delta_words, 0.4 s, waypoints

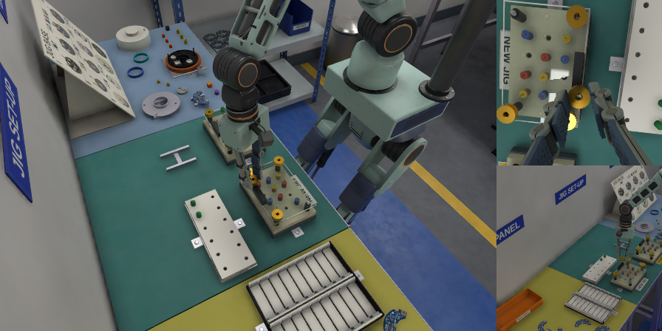R 11 642 505, 11 99 -11, -66 0 -75, 26. Base. Camera 756, 0 77 64, 100 0 0

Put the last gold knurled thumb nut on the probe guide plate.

R right 95 near 32 ccw 32 close 26 B500500500
